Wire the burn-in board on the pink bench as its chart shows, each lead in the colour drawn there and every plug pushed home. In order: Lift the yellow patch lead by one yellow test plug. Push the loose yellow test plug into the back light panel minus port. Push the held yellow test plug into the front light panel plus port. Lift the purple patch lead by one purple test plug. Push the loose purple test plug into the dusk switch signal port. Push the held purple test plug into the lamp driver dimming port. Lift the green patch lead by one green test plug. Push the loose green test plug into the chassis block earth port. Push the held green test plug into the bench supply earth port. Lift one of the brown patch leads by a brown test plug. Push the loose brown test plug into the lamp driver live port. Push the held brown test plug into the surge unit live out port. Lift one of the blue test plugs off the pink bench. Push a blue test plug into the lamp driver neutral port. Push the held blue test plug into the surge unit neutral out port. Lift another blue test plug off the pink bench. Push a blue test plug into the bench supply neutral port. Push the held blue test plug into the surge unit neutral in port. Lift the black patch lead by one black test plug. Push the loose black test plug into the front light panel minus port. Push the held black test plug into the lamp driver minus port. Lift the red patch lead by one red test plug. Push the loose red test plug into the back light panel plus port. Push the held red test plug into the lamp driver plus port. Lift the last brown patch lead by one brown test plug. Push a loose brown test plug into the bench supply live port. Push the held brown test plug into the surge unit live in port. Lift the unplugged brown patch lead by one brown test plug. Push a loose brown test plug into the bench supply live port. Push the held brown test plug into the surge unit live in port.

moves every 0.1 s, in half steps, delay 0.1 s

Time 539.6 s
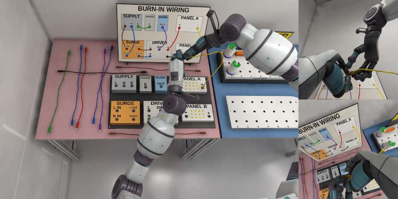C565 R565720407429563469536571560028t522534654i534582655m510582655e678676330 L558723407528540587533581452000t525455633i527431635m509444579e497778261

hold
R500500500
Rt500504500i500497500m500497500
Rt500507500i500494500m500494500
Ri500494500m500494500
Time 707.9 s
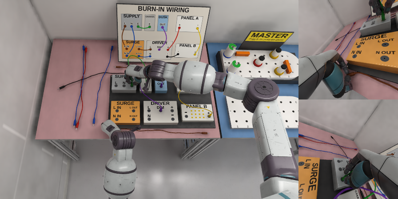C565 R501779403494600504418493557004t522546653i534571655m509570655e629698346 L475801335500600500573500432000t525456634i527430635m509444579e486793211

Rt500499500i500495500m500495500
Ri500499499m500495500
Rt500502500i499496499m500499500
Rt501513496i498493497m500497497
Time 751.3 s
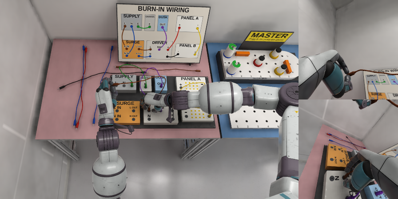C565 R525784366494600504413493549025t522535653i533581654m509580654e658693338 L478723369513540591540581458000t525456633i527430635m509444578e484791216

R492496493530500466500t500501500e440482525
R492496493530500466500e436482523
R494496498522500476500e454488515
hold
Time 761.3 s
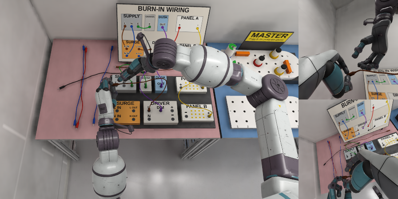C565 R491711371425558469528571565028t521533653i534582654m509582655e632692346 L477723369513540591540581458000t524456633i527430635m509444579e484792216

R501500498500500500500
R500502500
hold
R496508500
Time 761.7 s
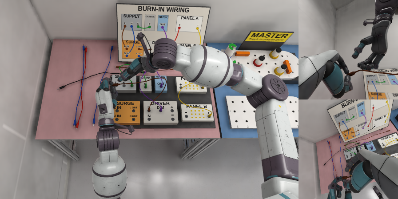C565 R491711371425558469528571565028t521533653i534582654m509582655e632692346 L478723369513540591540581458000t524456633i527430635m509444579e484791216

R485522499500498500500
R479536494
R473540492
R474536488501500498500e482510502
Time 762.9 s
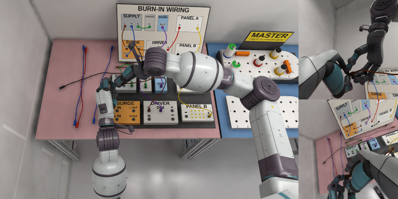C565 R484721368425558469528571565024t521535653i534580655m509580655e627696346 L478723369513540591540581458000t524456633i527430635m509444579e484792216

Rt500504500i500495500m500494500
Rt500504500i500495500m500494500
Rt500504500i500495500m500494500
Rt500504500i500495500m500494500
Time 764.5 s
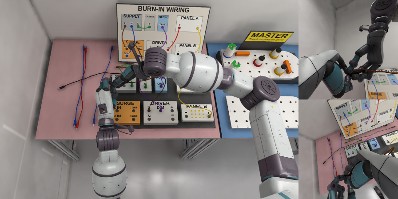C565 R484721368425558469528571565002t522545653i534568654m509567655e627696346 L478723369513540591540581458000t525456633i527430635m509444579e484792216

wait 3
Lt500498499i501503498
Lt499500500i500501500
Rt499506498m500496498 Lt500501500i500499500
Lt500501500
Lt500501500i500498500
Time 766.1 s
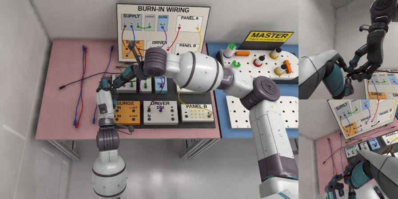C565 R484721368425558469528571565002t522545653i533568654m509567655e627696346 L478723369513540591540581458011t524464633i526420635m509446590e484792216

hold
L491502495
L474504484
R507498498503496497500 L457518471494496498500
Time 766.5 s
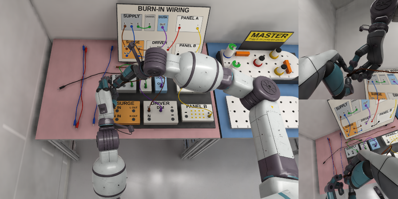C565 R484721368425558469528571565002t522545653i533568654m509567655e627696346 L477723368513540591540581458011t524464633i526420635m509445592e483791216

R520498497509488493500 L446538461488488493500
R527504495519476490500 L455558460477476487500e542512468
R525518495527464484500 L475572469468468484500e554514486
R517526495531458480500 L486578474462462482500e549510501
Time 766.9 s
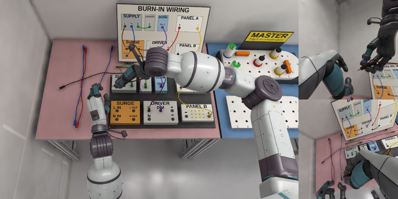C565 R487722368431564466525565572002t522545653i533568654m509567655e629694346 L467730361509547588547576455011t524464633i526420635m509445593e484792209

R508532495534456478500t499507498 L485578471460460481500e533506508
R503532491534456478500t499508498i499497499 L476568461460458481500e508500514
R504532489534456478500t499509497m499496498 L469558450460458481500t500497499i500503499m500500498e482496519
R507532488534456478500 L466552443458460480500t500499500i499500500m500500501e452488521
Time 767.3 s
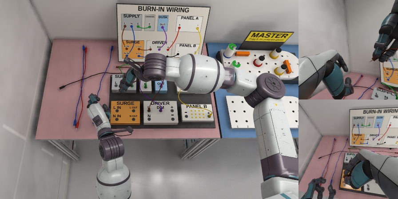C565 R491728366452580465508544589002t521545653i533568654m509567655e628690347 L463746355495568573568556453011t524464633i526420635m509445593e490794209

R509532488535456479500i500496498 L463546437458460480500t500498500i500502500m500500499e433482524
R509530488535456479500 L460540436458460482500t500501501i500499501m500500501e455484536
R509536486534456478500 L459546433456460481500e492494546
R509538488533456480500 L460546436456460480500e515498552
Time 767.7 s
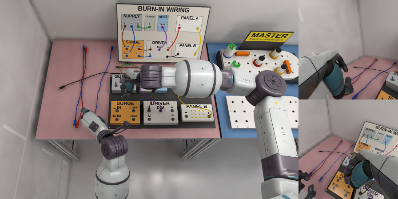C565 R494735364475594475483521596000t521546652i534567654m509567655e627686347 L455757341489586550586533462009t525462633i526421635m509445592e481791212

R509536488533456480500 L460544436456460480500e514496554
R511540487534458478500t500506498i499498499 L458544435458460480500e505492551
R510546485534458478500t500507498m500495498 L457546437458460480500e515494550
R511550487534456478500t499506499i499498500m500496499 L463538446463464484500e557500559
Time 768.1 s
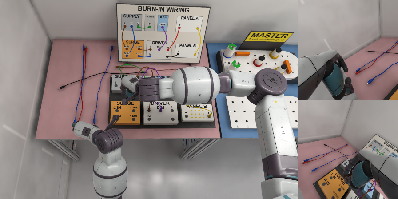C565 R496743363495600493456504590000t521546652i534567654m509567655e626684348 L447767327492597522597512481010t524463634i526420635m509445593e483791220

R512556490533456480500t499504499i499499500 L473528458471474487500e590502563
R518572492530458481500 L488522474479484492500e580502549
R519578494530462483500t499506498i500498499m500496498 L496510488488492498500e539498527
R517582500525470486500 L499502497
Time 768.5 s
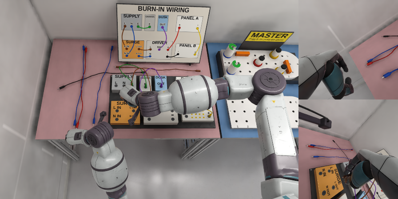C565 R499755361509598518431493572001t521546653i533568654m509567655e627684348 L441774317500600502600500499010t524463634i526420635m509445593e497791230

R512582502514480490500e503532497
R508574507506490496500t499505498e503532497
R507558509i499499500e503528497
R506538507
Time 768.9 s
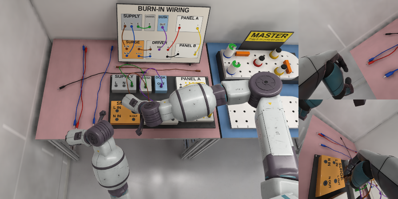C565 R502771362512594531420491559001t521546653i534567654m509567655e627690347 L441774316500600500600500500010t524463634i526420635m509445593e498791231

R503516503
hold
hold
hold
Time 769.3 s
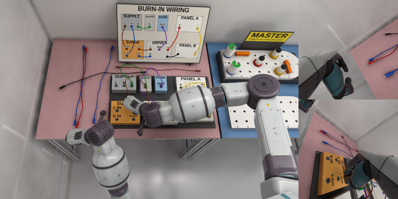C565 R503776363512594531419491559001t521546652i533568654m509567655e628693347 L441774317500600500600500500010t524463634i526420635m509445593e498791232

hold
hold
hold
R501510498496500499500
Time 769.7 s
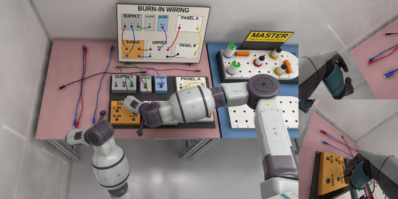C565 R503776363512594531419491559001t521546652i533568654m509567655e628693347 L441774317500600500600500500010t524463634i526420635m509445593e498791232

R499522497490500498500
R498526499490500498500
R497520503494500498500
R498512506
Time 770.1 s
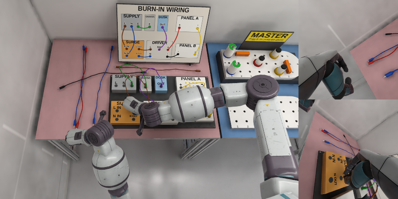C565 R503780363513596526419495559001t521546652i533568654m509567655e627694347 L441774317500600500600500500010t524463634i526420635m509445593e498791231

R500510506498500499500
R500510504
R500512500
hold
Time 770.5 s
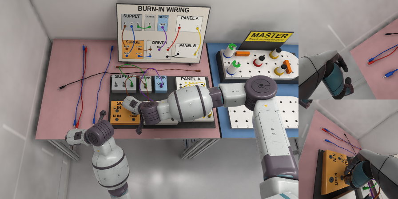C565 R503782364514596525419496559001t521546652i533568654m509567655e626695347 L441774317500600500600500500010t524463634i526420635m509445593e498791232

R500504500
Rt500506498i500498499
Rt500505499
Rt500506498
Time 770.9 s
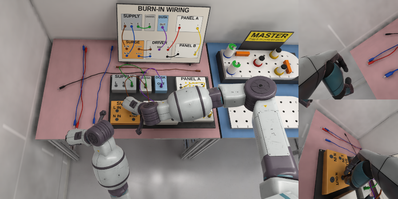C565 R503783364514596525419496559001t521546652i533567654m509567655e626696346 L441774317500600500600500500010t524463634i526420635m509445593e498791232

R500504500t500509498i499497499m499495498
R500510500t501516495i498494498m499491496e498500499
R500516500t503521492i498491496m499489494e498504499
R500520500t503520492i498490496m499489494e498508499
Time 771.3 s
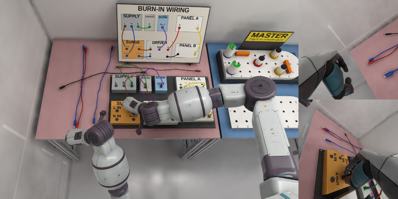C565 R503784363514596525419496559000t521548652i534568654m509566655e626696346 L441774317500600500600500500010t524463634i526420635m509445593e498791231

R500522500e499512497
R501526503e499514497
R501530503e497516497
R501530503e498516499
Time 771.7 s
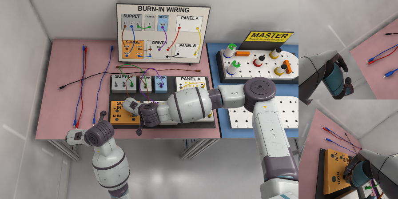C565 R503785363513596525419495559000t520550651i534567653m508564653e626697346 L441774316500600500600500500010t524463634i526420635m509445593e498791231

R499522504e498510499
Re498508499
hold
hold
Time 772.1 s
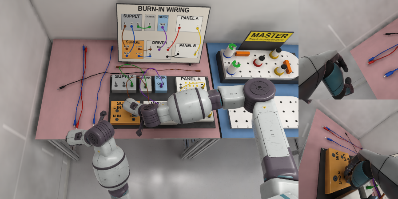C565 R503786363513596525419495559000t520550651i534565653m508561652e626698346 L441774316500600500600500500010t524463634i526420635m509445593e498791231

hold
hold
R498516506t503517494m500494497
R498512506t503510497i499498499m500500499
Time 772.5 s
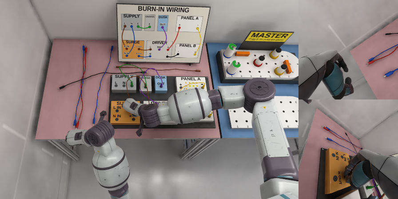C565 R503786363513596525419495559000t520550651i534565653m508561652e626698346 L441774316500600500600500500010t524463634i526420635m509445593e498791231

R498510506t502496501i500508501m501511502
R499508504t501487502i501512501m501518502
R499504504t500485502i501514502m501518503
R499498504t500488501i501514502m501514501
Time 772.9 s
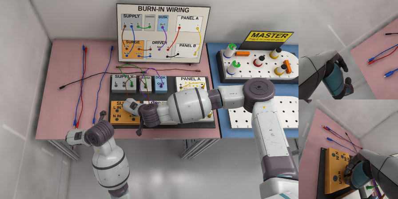C565 R503787363513596525419496559010t522542653i534571652m508575654e626698346 L441774317500600500600500500010t524463634i526420635m509445593e498791231

R499496502t500495500i500513502m501504500
R500496500t500499500i499509501m501500500
R501494498t500501500i499501500m500498500
R501492498i500496500
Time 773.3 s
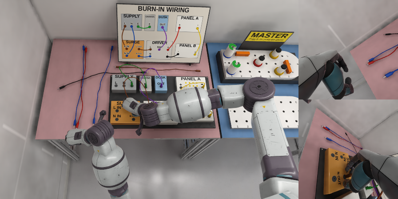C565 R503786364514596525419496559028t521535653i534585655m510581654e626698346 L441774317500600500600500500010t524463634i526420635m509445593e498791232

Ri500495500
hold
hold
hold
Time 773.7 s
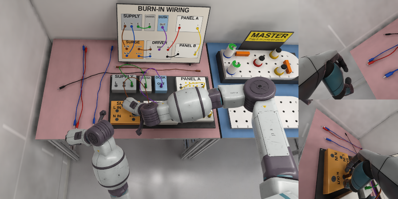C565 R503785363514596525419496559025t521535653i534581655m509581654e626697346 L441774317500600500600500500010t524463634i526420635m509445593e498791232

hold
hold
R496500499510500491500
R495498496518500481500e452484508
R492498493521500478500
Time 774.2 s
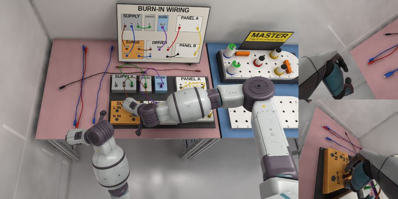C565 R503785364517594529419497559025t521536653i534580655m509581654e625697346 L441774317500600500600500500010t524463634i526420635m509445593e498791232

R494498493518502479500
R498500495511502487500
R500498500
hold
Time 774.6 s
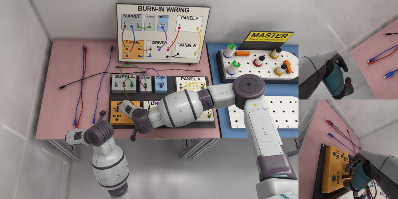C565 R502784363528588538420500559025t521536653i534580655m509581654e615694347 L441774317500600500600500500010t524463634i526420635m509445593e498791232

Rt500501500i500498500m500499500
Rt500504500i500495500m500496500
Ri500495500
Rt500504500i500494500m500496500
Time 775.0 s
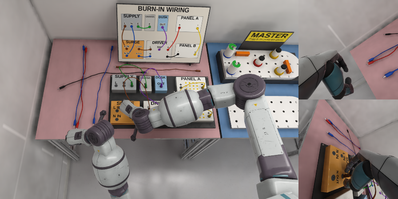C565 R503784363528588538420500559019t521538653i534577655m509578654e615694347 L441774317500600500600500500010t524463634i526420635m509445593e498791232

Rt500504500i500494500m500496500
Rt500504500i500494500m500496500
Rt500504500i500494499m500496500
Rt500504500i500499499m500496500
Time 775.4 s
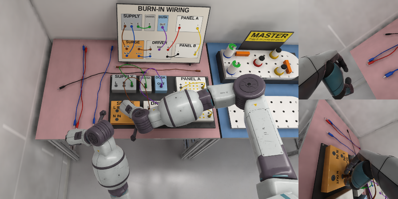C565 R502784363528588538420500559009t522543653i534570655m509573654e615694347 L441774317500600500600500500010t524463634i526420635m509445593e498791232

Rt500504500m500496500
Rt500499500i500501500m500496500
Rt500503499i499498500m500499499
Rt501512496i499494498m499495497
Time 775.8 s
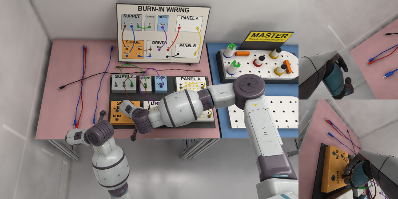C565 R502784363528588538420500559006t522544653i534570654m509570655e615694347 L441774317500600500600500500010t524463634i526420635m509445593e498791232

Rt501514495
Rt501515495i499493497m499494497
Rt501514495
Ri498492497
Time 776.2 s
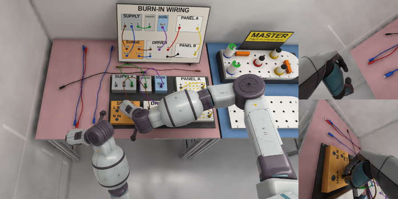C565 R502784363528588538420500559001t522548652i534569654m508569653e615694347 L441774317500600500600500500010t524463634i526420635m509445593e498791232

hold
R500500500
R500508500
R500518500
R501526498t502514495i498492497m500494497e494510498
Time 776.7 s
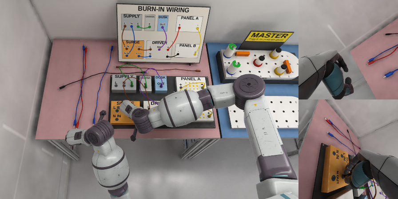C565 R502784363528588538420500559000t521548652i534569654m508569653e615695347 L441774317500600500600500500010t524463634i526420635m509445593e498791232

R502530501t503516495i498491497m500493497
R501526503t504519493m500492496
Rt504520492i498492497m500491496
hold
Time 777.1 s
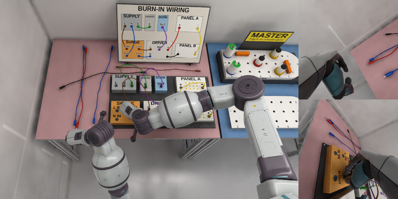C565 R502786363527588538419499559000t520548652i533566653m508568653e614696347 L441774316500600500600500500010t524463634i526420635m509445593e498791231

Rm500492496
R501516503t504512496i499498499m500497498
R503514503t503498500i500507501m500506501
R501510503t502489502i501513502m500511502
R501506503t502487502i501512502m501511502
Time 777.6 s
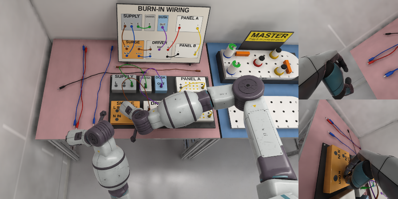C565 R502786363527588538419499559001t520547652i533567653m509570653e615696347 L441774316500600500600500500010t524463634i526420635m509445593e498791231

R501502503501500498500i501516503
R501498503t500496500i501516503m500502500
R501498503i501513503
R501498503i501509502
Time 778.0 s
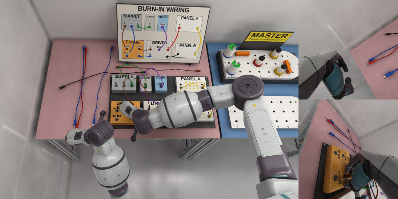C565 R502786363528588538419500559024t522535653i533580654m509581655e615696347 L441774317500600500600500500010t524463634i526420635m509445593e498791232

R500500500i501504501
Ri501501500
Ri500499499
Ri500497499
Ri500496499
R500500500i500495500
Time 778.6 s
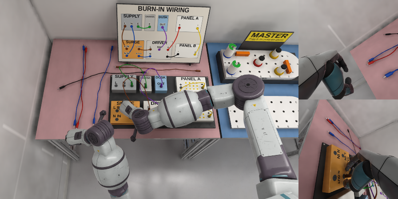C565 R502786363528588538419500559027t522535653i534585655m509580655e615695347 L441774317500600500600500500010t524463634i526420635m509445593e498791232

R501496503493500506500t500503500m500496500
R504488506481498516500t500504500i500494500
R511482510470498529500t500503499i499498499m500498499e581498496
R514480514460498539500t500509498i499495498m500496498e598502489
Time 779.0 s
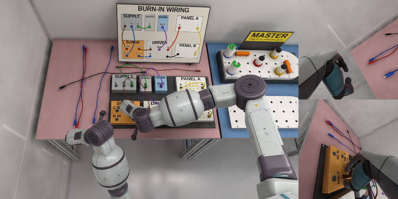C565 R502785363524591534419499559021t522538653i534580655m509577655e619695347 L441774317500600500600500500010t524463634i526420635m509445593e498791232

R513480516459498540500t500499500i500499500m501500500e595506486
R510482514464498534500t500503500i500497500m500498500
R505488508476498523500t500496501i500502501m500501501
R500494504489500513500t500501501i500499501m500497501
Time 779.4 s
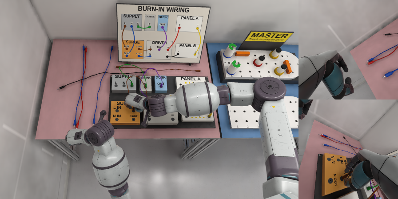C565 R504781365500600509419494559015t522541652i534576654m509576654e636695345 L441774317500600500600500500010t524463634i526420635m509445593e498791231

R500500500t500502501i500496501m500496501
Rt500504500m500495500
Rt500505500i500493499m500494499
Rt500505500i500493500m500494500
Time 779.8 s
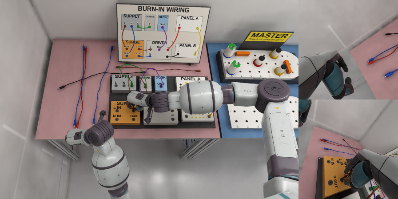C565 R503780365494600505420493559009t522543653i533573655m509572655e639696344 L441774317500600500600500500010t524463634i526420635m509445593e498791231

Ri500494500m500495500
Rt500504500i500494500m500495500
Rt499500500i500498499m500494500
Rt500506498i499494498m499497499
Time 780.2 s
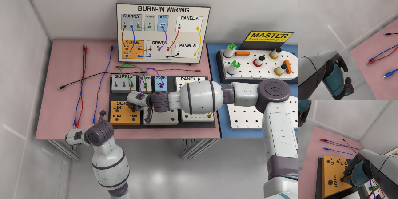C565 R504780365494600505420493559000t522547654i534567656m509565655e639696344 L441774317500600500600500500010t524463634i526420635m509445593e498791231

Rt501515495i498490497m499495497
Rt503523492i497487496m499492495
Rt503522492i497488495
hold
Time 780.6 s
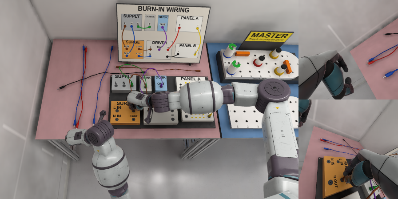C565 R504780365494600505420493559000t520550653i534563655m509561654e639696344 L441774317500600500600500500010t524463634i526420635m509445593e498791231

Rm499492496
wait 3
R501502503
R501504503
R499506502
R499512502
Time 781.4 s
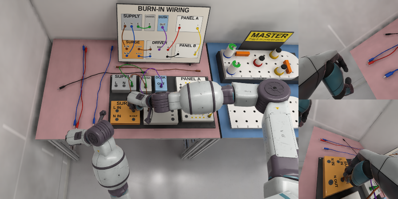C565 R504780365494600505419493559000t521551653i534559653m510562654e639697344 L441774317500600500600500500010t524463634i526420635m509445593e498791231

R501516503
R500520504t503516494i498496498m498493496
R500526504t502511497i499498500m498495498
R500530504t502506499i500500501m499497499
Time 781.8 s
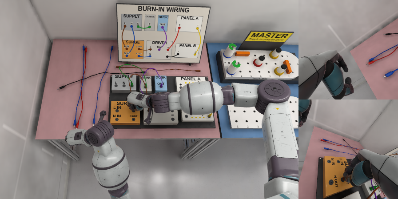C565 R503781365494600505420492559000t521552652i533558653m509562654e639697344 L441774316500600500600500500010t524463634i526420635m509445593e498791231

R502536505t502504499i500501501m500498499
R502538507
R500540506t502504499
Ri501504501m500498499
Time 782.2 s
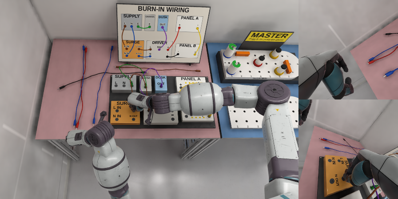C565 R504784364494600504419493559000t520551653i532555652m509561654e639699344 L441774316500600500600500500010t524463634i526420635m509445593e499791231

Rt503507498i502508503
R496504511t503502499i502509503m500503500
R496500511t503493500i503518503m501510501
R494498511t503486501i502525503m501517502
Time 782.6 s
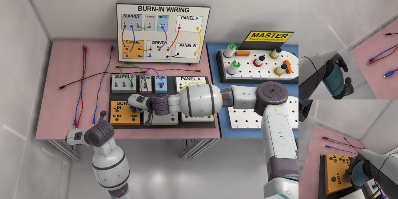C565 R504785364494600505419492559000t518550653i532555652m508562654e639700343 L441774316500600500600500500010t524463634i526420635m509445593e498791231

R493498512i503524503m500514501
R493496514i503528505m500515501
Ri503529506m501515502
R494500511505502493500i501523502
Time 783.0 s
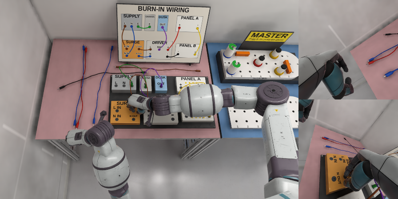C565 R504784363494600505419492558016t521536654i533569652m508577654e639700343 L441774316500600500600500500010t524463634i526420635m509445593e498791232

R497500497511502487500i500503500m501500500e473486509
R498492493517502483500i499495500m500496499
R498492495519502484500i499492500
Rm500498500
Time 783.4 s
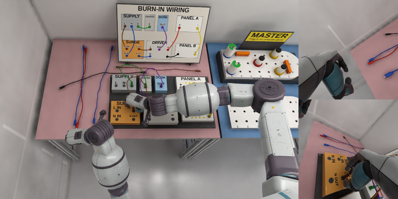C565 R504784365501599512420494559028t521536654i534585654m509583654e635697345 L441774317500600500600500500010t524463634i526420635m509445593e498791232

Ri500498500
hold
hold
hold
